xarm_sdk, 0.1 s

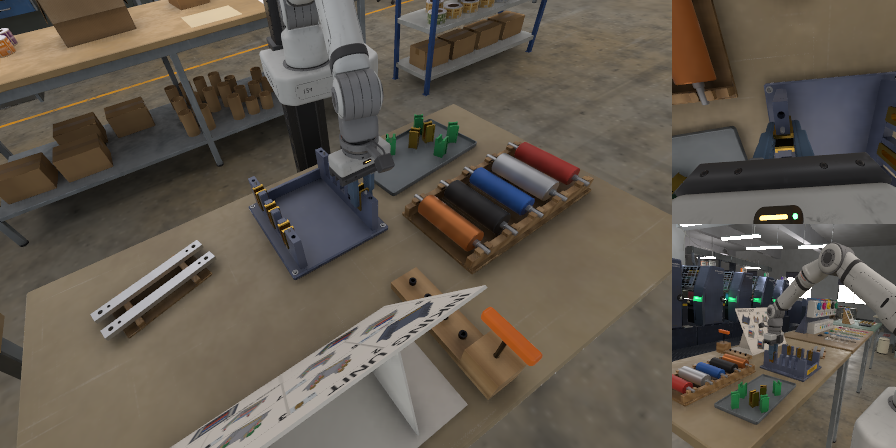R 691 -84 70, -1 -1 -100, 19 -98 0, 22. Base. Camera 1176 -272 552, -66 17 -73, 35 93 -9
arm.set_servo_cartesian([690.9, -83.7, 69.7, 179.8, 0.4, 10.8])
arm.set_gripper_position(172)
base.move(0.0, 0.0, 0.0)

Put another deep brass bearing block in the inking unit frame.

arm.set_servo_cartesian([691.1, -83.7, 66.4, 179.7, 0.4, 10.8])
arm.set_gripper_position(2)
